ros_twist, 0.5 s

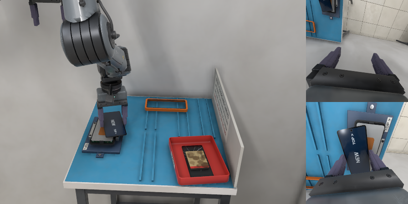R 191 -305 54, 0 0 -100, -28 96 0, 69. L 387 -64 340, 0 0 -100, 0 100 0, 94. Base. Camera -737 -472 655, 87 3 -49, 4 -100 2

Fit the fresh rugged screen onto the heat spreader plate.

right_twist: {linear: {x: -0.019, y: 0.048, z: -0.001}, angular: {x: 0.01, y: -0.01, z: -0.51}}
right_gripper: {position: 0.064}
left_twist: {linear: {x: 0.000, y: 0.000, z: 0.000}, angular: {x: 0.00, y: 0.00, z: 0.00}}
left_gripper: {position: 0.094}
cmd_vel: {linear: {x: 0.000, y: 0.000}, angular: {z: 0.000}}
